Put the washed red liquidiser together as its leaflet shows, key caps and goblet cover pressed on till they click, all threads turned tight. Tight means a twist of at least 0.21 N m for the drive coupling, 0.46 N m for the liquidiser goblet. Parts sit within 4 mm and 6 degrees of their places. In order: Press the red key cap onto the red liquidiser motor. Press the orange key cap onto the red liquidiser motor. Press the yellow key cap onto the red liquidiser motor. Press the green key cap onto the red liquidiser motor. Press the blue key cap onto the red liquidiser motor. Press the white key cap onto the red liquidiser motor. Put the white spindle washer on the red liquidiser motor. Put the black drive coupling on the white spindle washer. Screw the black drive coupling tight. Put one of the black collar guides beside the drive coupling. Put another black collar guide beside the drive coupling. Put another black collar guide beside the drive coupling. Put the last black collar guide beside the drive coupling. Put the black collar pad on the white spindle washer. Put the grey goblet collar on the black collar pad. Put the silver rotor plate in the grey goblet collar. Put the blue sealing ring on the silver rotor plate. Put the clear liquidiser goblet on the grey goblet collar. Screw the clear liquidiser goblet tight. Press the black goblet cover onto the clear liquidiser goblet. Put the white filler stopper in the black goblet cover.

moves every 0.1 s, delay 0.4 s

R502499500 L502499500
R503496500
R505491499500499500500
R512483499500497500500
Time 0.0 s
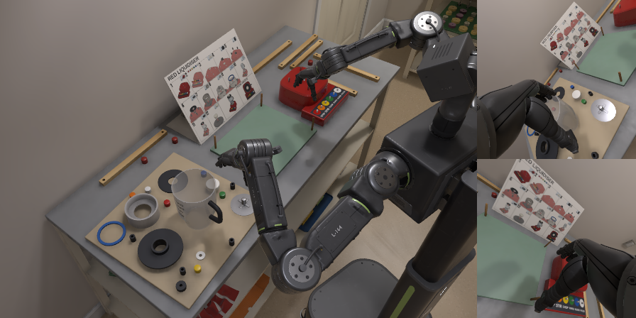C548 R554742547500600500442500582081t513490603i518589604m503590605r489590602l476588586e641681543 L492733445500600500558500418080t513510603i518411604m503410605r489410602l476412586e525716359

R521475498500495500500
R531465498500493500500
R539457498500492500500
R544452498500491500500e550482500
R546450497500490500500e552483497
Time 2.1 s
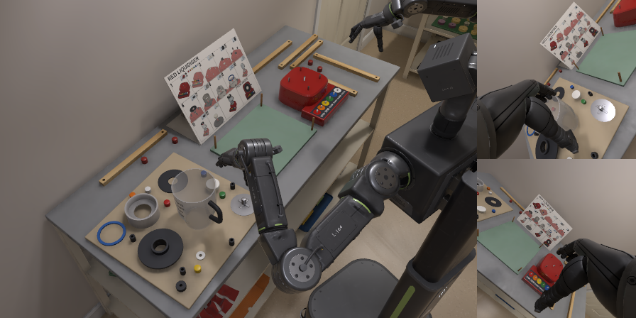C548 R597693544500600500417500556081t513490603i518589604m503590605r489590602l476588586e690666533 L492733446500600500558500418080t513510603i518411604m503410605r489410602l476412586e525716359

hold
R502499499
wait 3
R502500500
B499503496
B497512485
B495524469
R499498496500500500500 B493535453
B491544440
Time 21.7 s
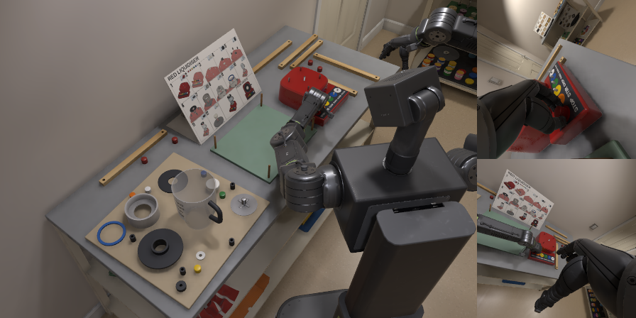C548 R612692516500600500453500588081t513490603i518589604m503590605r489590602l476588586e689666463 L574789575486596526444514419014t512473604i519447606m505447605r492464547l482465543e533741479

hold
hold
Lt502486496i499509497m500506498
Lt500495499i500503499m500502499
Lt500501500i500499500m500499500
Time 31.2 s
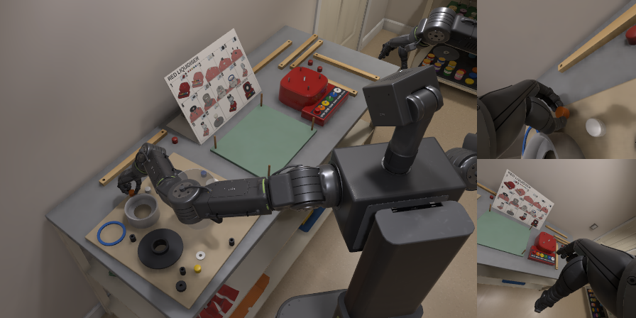C548 R611692516500600500453500588081t513490603i518589604m503590605r489590602l476588586e689666463 L400790476497598479599500483016t513474604i520446605m506446605r492466551l482467546e460728416

L537443478t501490497i499505499m500506498r500499498e500430471
L540443477l500499499e506429473
L541444476e512429476
L542446475500499498500e519425481
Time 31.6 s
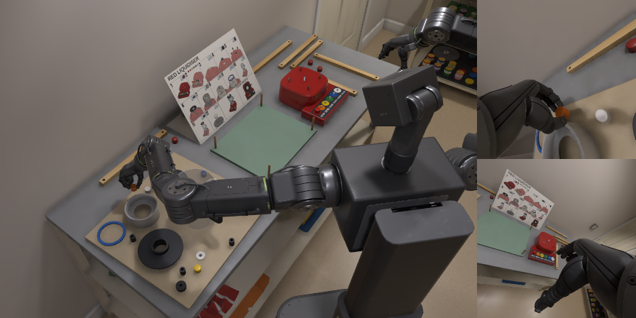C548 R611692516500600500453500588081t513490603i518589604m503590605r489590602l476588586e689666463 L406777472496598480599501483016t513474604i520445605m505446605r492466549l482466544e457713407

L545449474r499499499e527421485
L550453474e532427486
L555459474e537432488
L559465475e536445486
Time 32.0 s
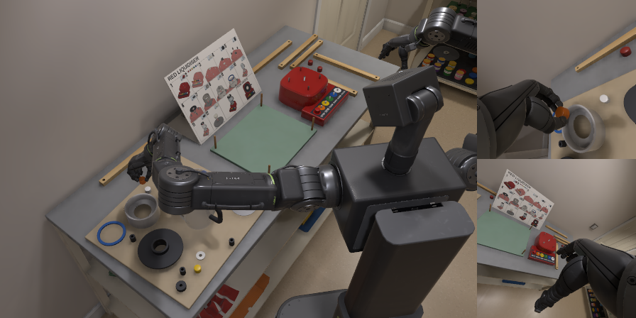C548 R611692516500600500453500588081t513490603i518589604m503590605r489590602l476588586e689666463 L417761466495598480598502482015t513474604i520445605m505446605r492465547l482465543e459695401

L560474475e533458484
L558481477
L548489481
L536494486
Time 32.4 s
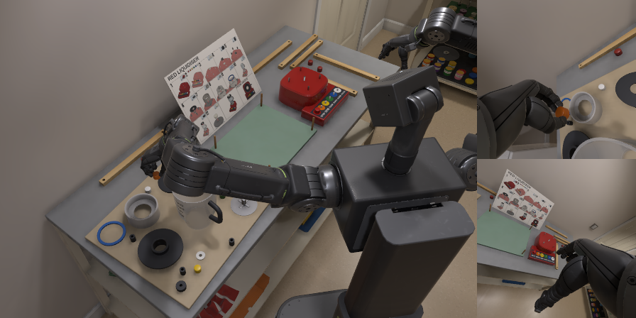C548 R611692516500600500453500588081t513490603i518589604m503590605r489590602l476588586e689666463 L432746458495598480598501482015t513474604i520445605m505446605r491464547l482465543e468671395

L521497491
hold
L504499498
hold
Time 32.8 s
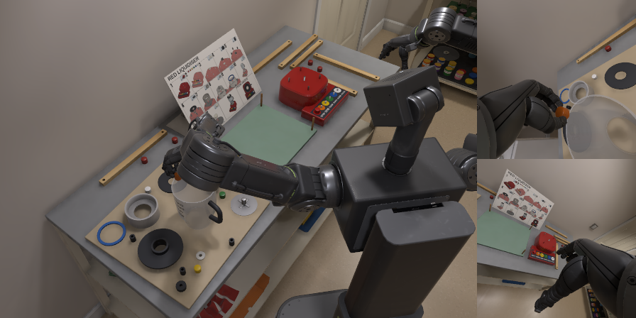C548 R612692516500600500453500588081t513490603i518589604m503590605r489590602l476588586e689666463 L451740451496598480598501483015t513474604i520445605m505446605r491464547l482465543e478659389

hold
hold
hold
L501500499t499490497i500506498
hold
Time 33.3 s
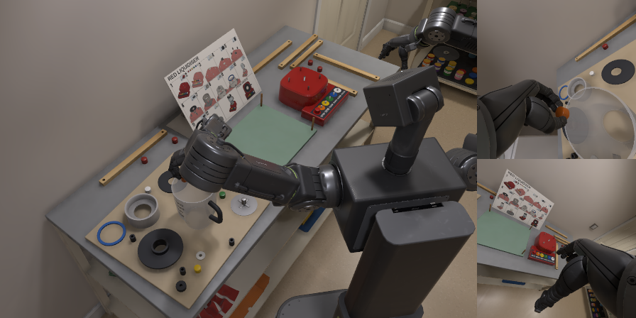C548 R611692516500600500453500588081t513490603i518589604m503590605r489590602l476588586e689666463 L454740450497598480599500483015t513474604i520445605m505446605r491464547l482465543e479658388

hold
B501498501
B504493506
B510485513
Lt502490497i499504499 B516477521
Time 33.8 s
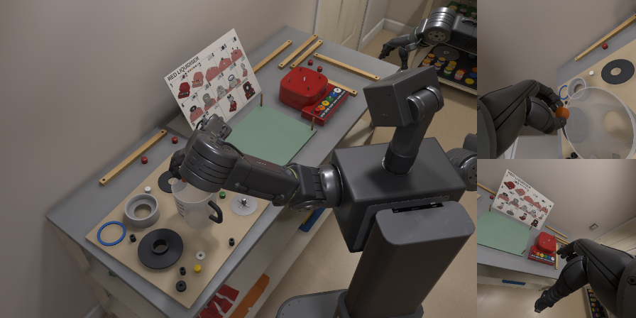C548 R611692516500600500453500588081t513490603i518589604m503590605r489590602l476588586e689666463 L454740450497598480599500483015t511474604i520446605m505446605r491464547l482465543e479658388

B522468528
B527461534
L502499501 B532454540
B535449545
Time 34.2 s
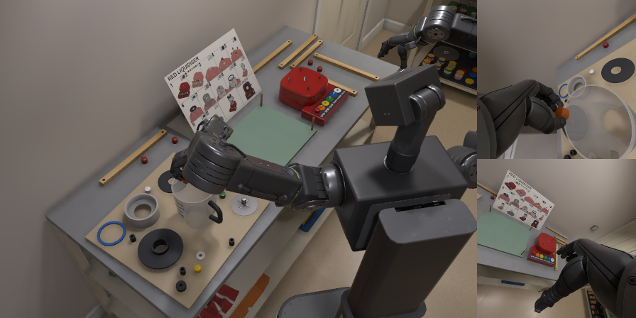C548 R611692518500600500451500587081t513490603i518589604m503590605r489590602l476588586e691666467 L455740449498598480599499485015t511474604i520446605m505446605r491464547l482465543e482658389

B538445549
B541443551
B543441552
B543440553
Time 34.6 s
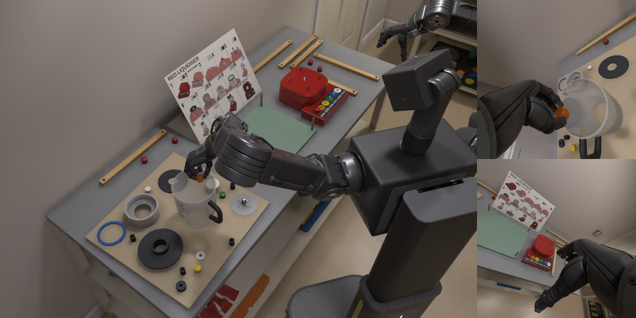C548 R615692537500600500441500581081t513490603i518589604m503590605r489590602l476588586e699666497 L468740449500598479600500497015t512474604i520446605m505446605r491464547l482465543e502658393

B542441553
B540444551
B537447547
B534451543
